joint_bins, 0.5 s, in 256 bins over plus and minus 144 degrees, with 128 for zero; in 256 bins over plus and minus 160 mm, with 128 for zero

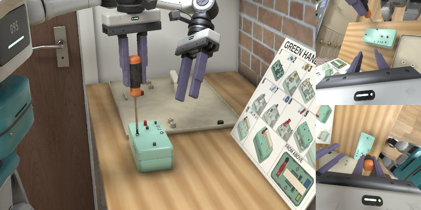R joints 128 -6 -111 81 -47 76 137, 392 87 211, 0 0 -100, -89 -46 0, 29. L joints 98 42 -104 69 140 -79 55, 516 156 146, -20 -62 -75, -62 68 -40, 46. Torso joints 381. Base. Camera 529 -1031 574, -7 93 -36, 100 6 -3

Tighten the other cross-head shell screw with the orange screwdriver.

126 129 131 127 125 131 114 2 128 128 128 128 128 128 128 92 128 128 128 128
